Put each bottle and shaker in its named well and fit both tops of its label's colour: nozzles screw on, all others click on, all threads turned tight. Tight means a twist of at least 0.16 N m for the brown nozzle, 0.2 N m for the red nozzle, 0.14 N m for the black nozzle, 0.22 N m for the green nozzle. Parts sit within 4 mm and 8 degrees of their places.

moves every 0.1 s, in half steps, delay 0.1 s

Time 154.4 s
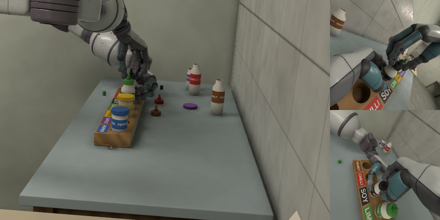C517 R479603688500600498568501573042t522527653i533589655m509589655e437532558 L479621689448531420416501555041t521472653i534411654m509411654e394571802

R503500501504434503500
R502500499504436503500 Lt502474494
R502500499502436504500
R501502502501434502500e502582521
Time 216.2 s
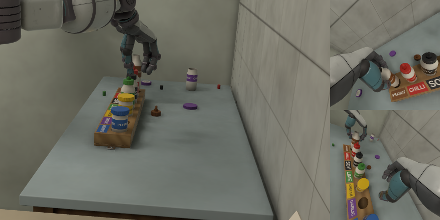C517 R487587634500600500571499570046t521525653i534591654m509591655e412537516 L481603727501600501400501492040t521472653i533412655m509411654e379541814

L500508500
L500514500502502499500
L500516500
L500514500502500499500
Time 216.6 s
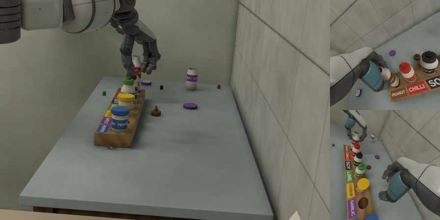C517 R487587634500600500571499570046t521525653i534591654m509591655e412537516 L480604727501600501400501492040t521472653i533412655m509411654e379542814

L500514500
L498518501
L500522500
L500526500
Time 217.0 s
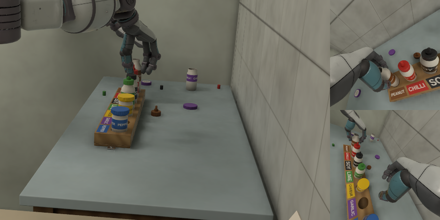C517 R487587634500600500571499570046t521525653i534591654m509591655e412537516 L480607727501600502400501492040t521472653i533412655m509411654e379544814

L500526500
L500524500
L499518498
L499512498
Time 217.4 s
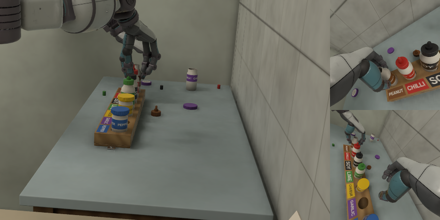C517 R487587634500600500571499570046t521525653i534591654m509591655e412537516 L480613727501600502400502492040t521472653i533412655m509411654e380546814

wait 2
Lt500490498i500505499m500505498
Lt500497500i500502500m500502500
Lt500501500i500499500m500499500
hold
Lt500501500i500499500m500499500
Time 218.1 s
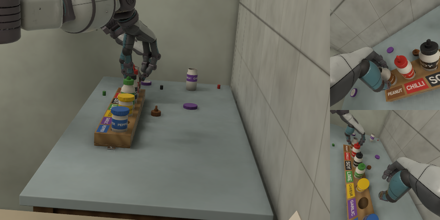C517 R487587634500600500571499570046t521525653i534591654m509591655e412537516 L480614727501600502400502492042t521473653i534411655m509411655e380547814

Li500499500m500499500
Lt500503500i500497500m500497500
Lt500505500i499495500m500495500
Lt500504500i500496500m500496500
Li500499500m500499500
L500498500
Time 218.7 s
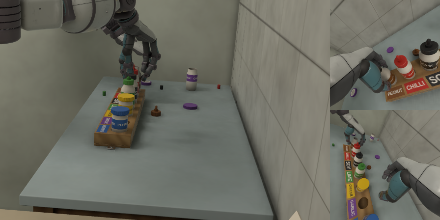C517 R487587634500600500571499570046t521525653i534591654m509591655e412537516 L480614727501600502400502492052t521478653i533406655m509406655e380547814

L500480500
L500458500500502500500t500497500i500502500m500502500
L503436496500508500500t501498500i500501500m500501500
L506424490500516500500t501493499i500504499m500503499
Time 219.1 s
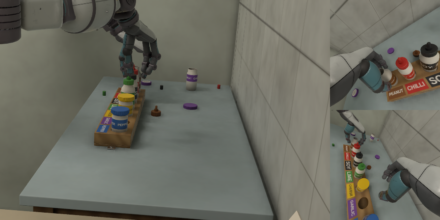C517 R487587634500600500571499570046t521525653i534591654m509591655e412537516 L480610727501600502400502493051t521478653i533407655m509406655e379545814

L514428475500524500500t500498500i500502500m500501500
L523442458498530501500t500497500i500502500m500501500
L529462444498534501500t500493499i500504500m500504500e540570477
L533478438499532498500t500501500i500501500m500500501
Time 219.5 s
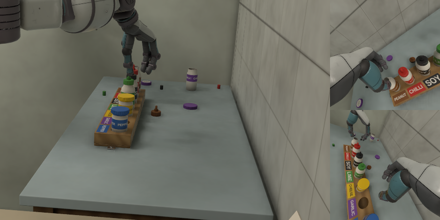C517 R487587634501600500571499570046t521525653i534591654m509591655e412537516 L483596722502600502400502509045t522474653i533409655m509408654e382546813

L531490443499526498500t500502500m500501500
L526498450498522501500
L525500453498520501500
L525508449499522498500
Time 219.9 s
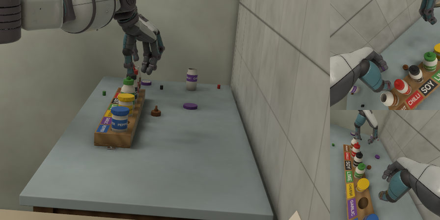C517 R487587634500600500571499570046t521525653i534591654m509591655e412537516 L490592710502600501404502529043t521473653i533411655m509410655e392561806

L530518441499528498500
L534526435499534498500
L533540438498536501500
L530552446497536499500
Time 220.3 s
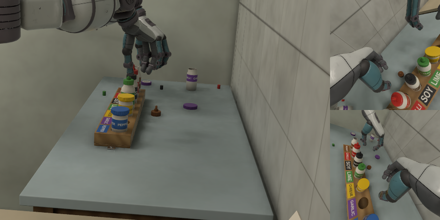C517 R487587634501600500571499570046t521525653i534591654m509591655e412537516 L495595700502600500411502545043t521474653i533411655m509410654e402572797

L524566456497536499500
L516578467497536499500
L512586476497534499500
L508586485499530498500
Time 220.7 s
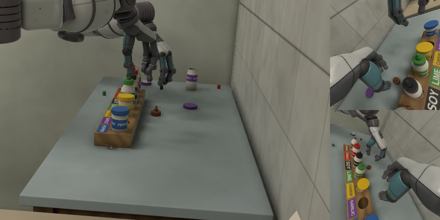C517 R487587634500600500571499570046t521525653i534591654m509591655e412537516 L502609688502600499428502570043t521474653i533411655m509410654e408581789

L505570493499524498500
L501550497498516501500
L500526500
L500508500500502500500
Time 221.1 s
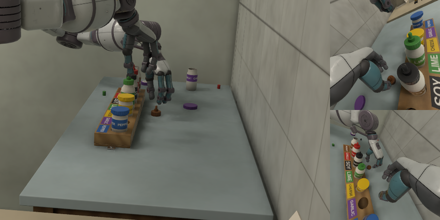C517 R487587634500600500571499570046t521525653i534591654m509591655e412537516 L503624686501600497442503582043t521474653i533411655m509410654e407587786

hold
hold
L500514500502500499500
L501528502
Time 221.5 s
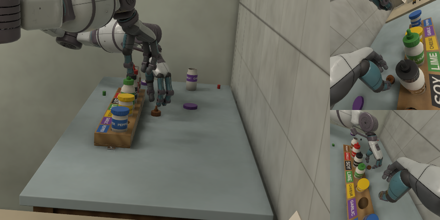C517 R487587634500600500571499570046t521525653i534591654m509591655e412537516 L503625686501600497443503582043t521474653i533411655m509410654e407587786

L501540502502500499500
L501540502
L500534500
L500522500
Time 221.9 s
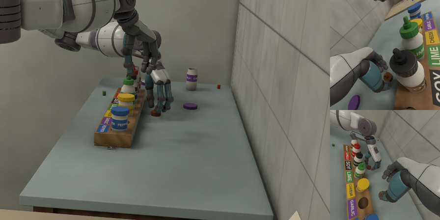C517 R487587634500600500571499570046t521525653i534591654m509591655e412537516 L503632686502600499443502582043t521474653i533411655m509410654e406590785

hold
L497504499
Lt500499500i500502500m500502500
L500500500t500495500i500505500m500505500
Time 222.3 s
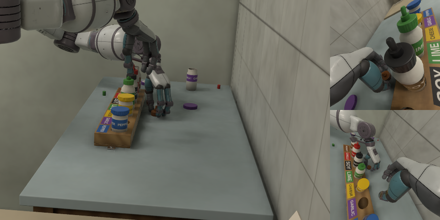C517 R487587634500600500571499570046t521525653i534591654m509591655e412537516 L503635686502600499443502582043t521474653i533411655m509410654e405591785

Lt500492500i500509500m500508500
Lt500489500i500510500m500510500
Lt500495500i500505500m500505500
Lt500501500i500501500m500500499
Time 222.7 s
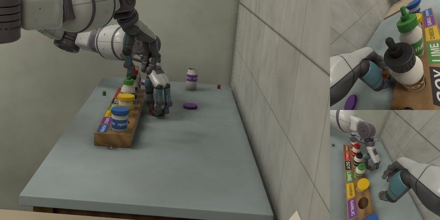C517 R487587634500600500571499570046t521525653i534591654m509591655e412537516 L503635686502600499443502582030t521468653i534418655m509417655e405591785

Lt501496499i499503499m500501499
Lt501490497i499505498m500503498
L500498500t501487497i499506498m500505499
L500480500t501492498i500504499m500503499
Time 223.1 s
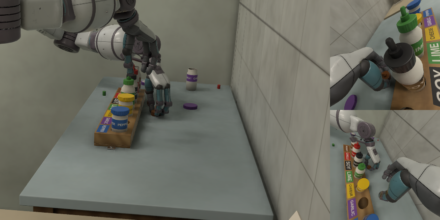C517 R487587634500600500571499570046t521525653i534591654m509591655e412537516 L503635686502600499443502582030t521468653i533419655m509418654e405591785

L500458500
L499432503500502500500
L498412505501506502500e521462509
L495400512504512503500
